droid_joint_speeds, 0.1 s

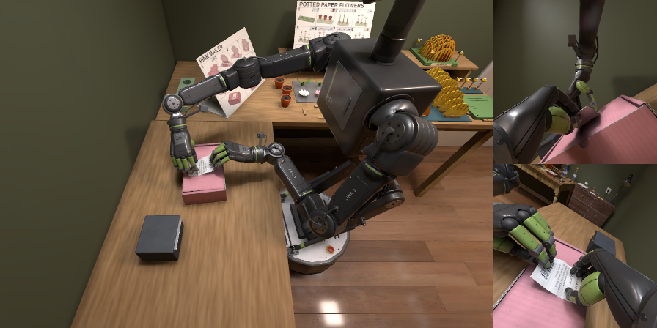R joints 76 5 -79 30 116 -75 -66, 574 -3 869, -20 7 -98, 6 100 6, 29, tips 16 25 124, 21 69 126, 4 69 125, -13 70 122, -27 72 109. L joints 23 15 -68 104 -64 -70 82, 501 -2 887, 84 1 -54, -54 0 -84, 0, tips 15 -42 124, 20 -53 125, 5 -52 125, -12 -46 121, -28 -51 109. Torso joints 405. Base. Camera 476 556 1533, -11 -63 -77, -99 14 2

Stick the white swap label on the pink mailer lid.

[0.00, 0.00, 0.00, -0.01, 0.00, 0.00, 0.00, 0.68, 0.000, 0.000, 0.000, 0.000, 0.000, 0.000, 0.000, 0.000, 0.000, 0.000, 0.000, 0.000, 0.000, 0.000, 0.000, 0.00, 0.01, 0.01, 0.00, 0.01, 0.01, 0.01, 1.00, 0.000, 0.000, 0.000, 0.000, 0.000, 0.000, 0.000, 0.000, 0.000, 0.000, 0.000, 0.000, 0.000, 0.000, 0.000, 0.000, 0.000, 0.000, 0.00]
